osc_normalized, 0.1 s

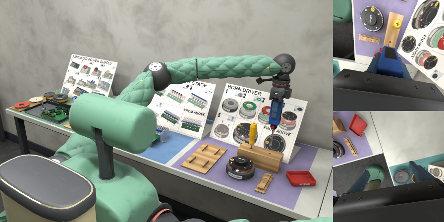R 645 -513 335, 0 0 -100, 0 -100 0, 110. L 849 -207 272, 0 0 -100, 100 3 0, 42. Camera -436 -538 828, 75 52 -40, 57 -82 0

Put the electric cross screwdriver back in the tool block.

[0.000, 0.000, 0.000, 0.000, 0.000, 0.000, -1.00, 0.004, 0.004, -0.041, 0.000, 0.000, 0.000, 0.42]
